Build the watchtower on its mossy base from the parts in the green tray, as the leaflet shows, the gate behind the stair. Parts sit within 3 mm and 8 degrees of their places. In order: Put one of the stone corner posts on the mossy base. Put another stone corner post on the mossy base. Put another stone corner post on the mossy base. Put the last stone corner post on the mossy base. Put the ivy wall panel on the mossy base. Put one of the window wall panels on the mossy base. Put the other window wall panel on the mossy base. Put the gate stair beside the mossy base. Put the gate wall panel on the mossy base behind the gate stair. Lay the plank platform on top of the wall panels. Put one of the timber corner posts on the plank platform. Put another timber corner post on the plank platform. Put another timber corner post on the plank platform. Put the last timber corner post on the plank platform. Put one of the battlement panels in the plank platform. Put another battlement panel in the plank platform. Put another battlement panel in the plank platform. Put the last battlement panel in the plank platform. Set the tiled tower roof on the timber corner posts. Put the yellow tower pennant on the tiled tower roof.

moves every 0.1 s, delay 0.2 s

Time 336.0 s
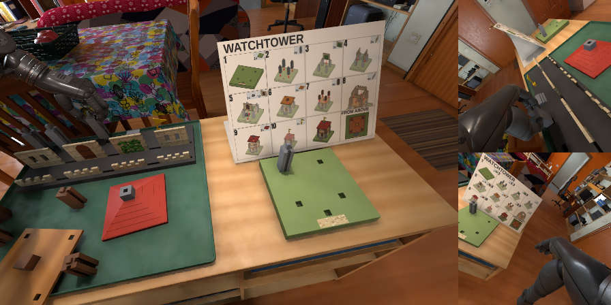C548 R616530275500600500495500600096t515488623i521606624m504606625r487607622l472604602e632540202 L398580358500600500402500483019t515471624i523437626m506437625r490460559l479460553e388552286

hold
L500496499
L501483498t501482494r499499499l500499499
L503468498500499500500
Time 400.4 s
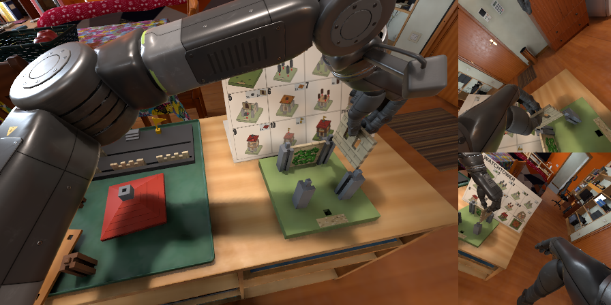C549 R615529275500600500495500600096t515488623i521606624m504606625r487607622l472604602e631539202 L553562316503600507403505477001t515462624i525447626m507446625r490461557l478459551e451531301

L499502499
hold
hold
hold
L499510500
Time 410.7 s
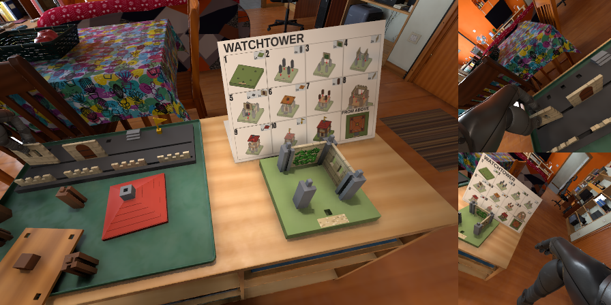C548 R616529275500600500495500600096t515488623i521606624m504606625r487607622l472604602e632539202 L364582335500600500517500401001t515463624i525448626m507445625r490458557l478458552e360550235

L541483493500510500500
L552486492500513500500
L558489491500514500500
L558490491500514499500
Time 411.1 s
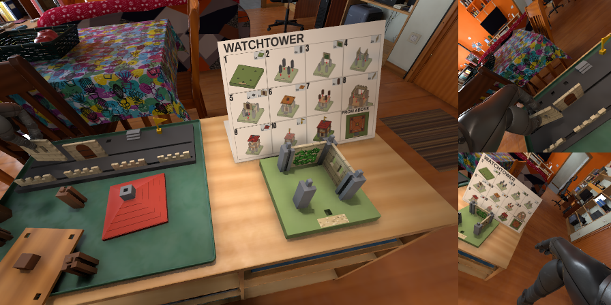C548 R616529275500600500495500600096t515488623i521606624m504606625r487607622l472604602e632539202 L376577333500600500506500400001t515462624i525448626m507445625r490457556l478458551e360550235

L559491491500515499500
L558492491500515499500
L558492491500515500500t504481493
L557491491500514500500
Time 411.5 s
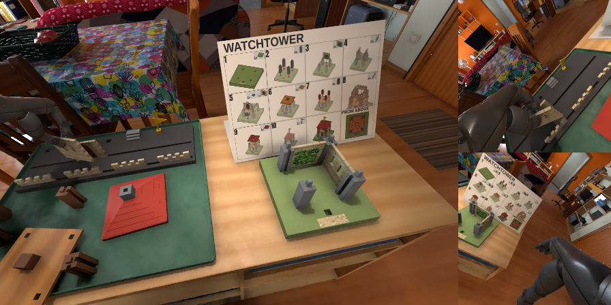C548 R616529275500600500495500600096t515488623i521606624m504606625r487607622l472604602e632539202 L400573330500600501486501401001t515462624i525448626m507445625r490457556l478458551e361550239

L557491491500514499500e507494528
L558491491500515499500e510492529
L558491492500515499500
L558492491500515500500
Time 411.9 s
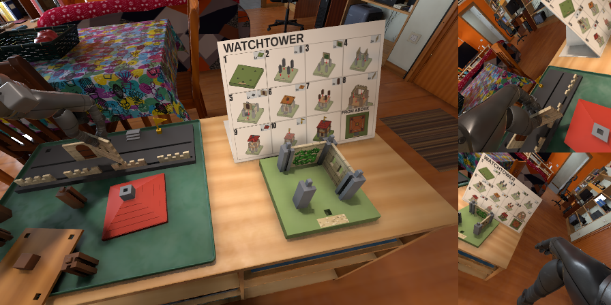C549 R616529275500600500495500600096t515488623i521606624m504606625r487607622l472604602e632539202 L424570327501600500466501406001t515462624i525448626m507446625r490457556l478458551e363549249

L558492491500514499500
L557492491500514499500
L558491491500514499500
L557491491500514500500e528489537
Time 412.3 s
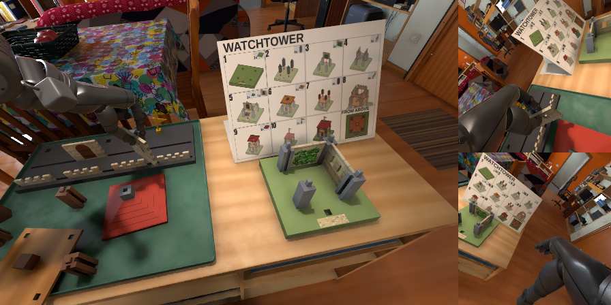C549 R616529275500600500495500600096t515488623i521606624m504606625r487607622l472604602e632539202 L448567323501600500447501415001t515462624i525448626m507446625r490457556l478458551e369545262

L557491491500515499500e531487535
L557491491501515499500t505481493i496510496e534489534
L557492491501514499500e537490533
L557491491501514499500
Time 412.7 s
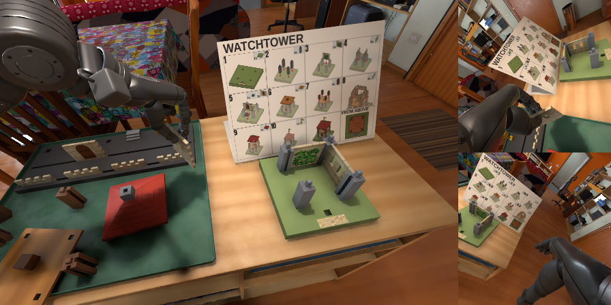C548 R616530275500600500495500600096t515488623i521606624m504606625r487607622l472604602e632539202 L472564320501600500431501428001t515462624i525448626m507446625r490457556l478458551e381541278

L557491491500514500500
L557491491500515500500
L557492491501515499500
L557492491501514499500e548491519
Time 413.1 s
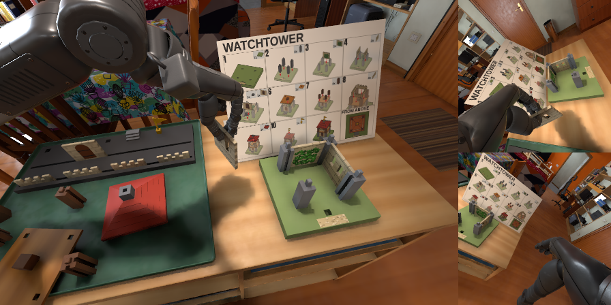C549 R616529275500600500495500600096t515488623i521606624m504606625r487607622l472604602e632539202 L498560316501600500416501446001t516462624i525447626m507446625r490457556l478458551e403536294

L555493491501514499500
L551495492501513499500
L540500494500510499500
L527503495500507499500
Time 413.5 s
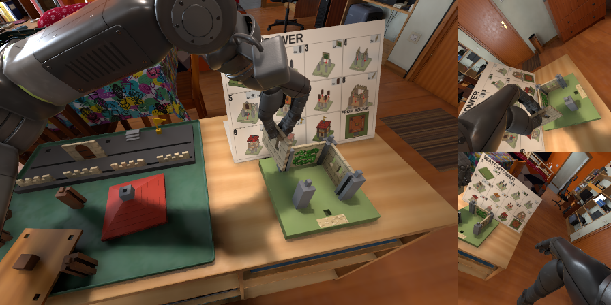C548 R616530275500600500495500600096t515488623i521606624m504606625r487607622l472604602e631539202 L519558313501600501408501461001t516462624i525447626m507446625r490457556l478458551e418533299

L513503497
hold
hold
hold
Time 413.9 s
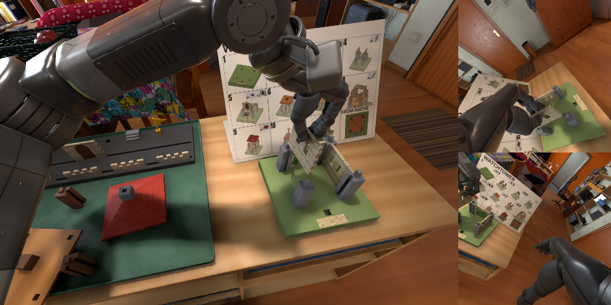C549 R616530275500600500495500600096t515488623i521606624m504606625r487607622l472604602e631539202 L529559311502600500405502469001t516462624i525447626m507446625r490457556l478458551e429534302

hold
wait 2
L497499500
hold
L498499499
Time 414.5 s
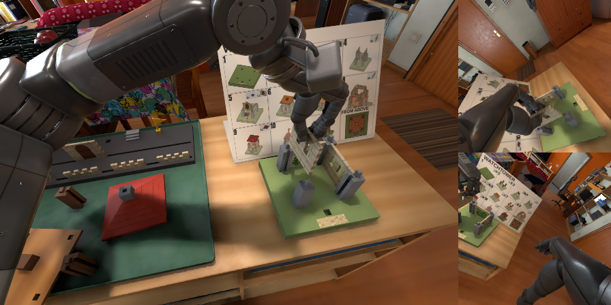C549 R616530275500600500495500600096t515488623i521606624m504606625r487607622l472604602e631539202 L529559312502600500405502469001t516462624i525447626m507446625r490457556l478458551e429534302

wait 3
Lr500502501
hold
hold
Lr500502501
hold
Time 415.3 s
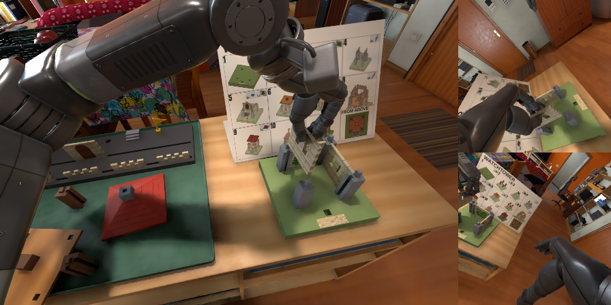C549 R616530275500600500495500600096t515488623i521606624m504606625r487607622l472604602e631539202 L529560312502600500405502469001t516462624i525447626m507446625r490459557l478458551e429534302

Lr500502501
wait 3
L499500499499503500500
L499501499499506499500
L499506499499505499500
L498510500
L499512499
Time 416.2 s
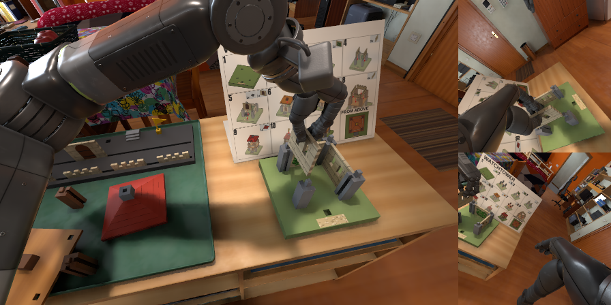C549 R616530275500600500495500600096t515488623i521606624m504606625r487607622l472604602e631539202 L529560312503600499404503474001t516462624i525447626m507446625r490461557l478458551e429536303

L499510499
L499506499e500500500
hold
L499499499500500500500
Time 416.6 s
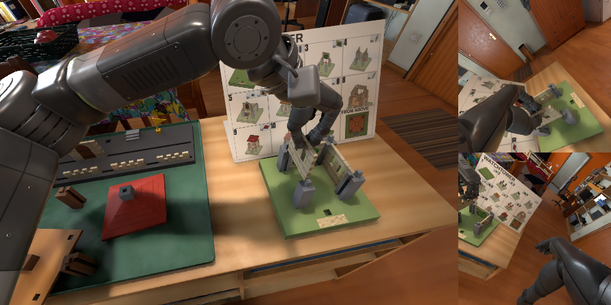C549 R616530275500600500495500600096t515488623i521606624m504606625r487607622l472604602e631539202 L529565311503600499403503475001t516462624i525447626m507446625r490461557l478458551e428539303

hold
hold
L499510499
L499521499
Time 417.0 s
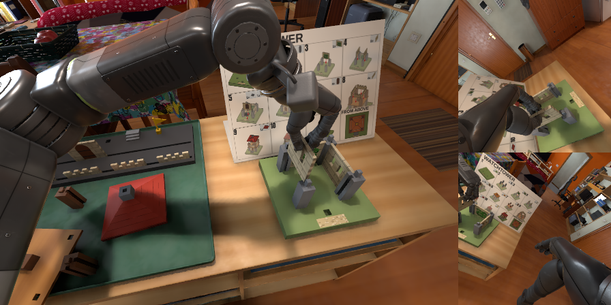C549 R616529275500600500495500600096t515488623i521606624m504606625r487607622l472604602e631539202 L529565311503600499403502474001t516462624i525447626m507446625r490461557l478458551e428538303

L499531499
L499532500
L498529500
L499522499
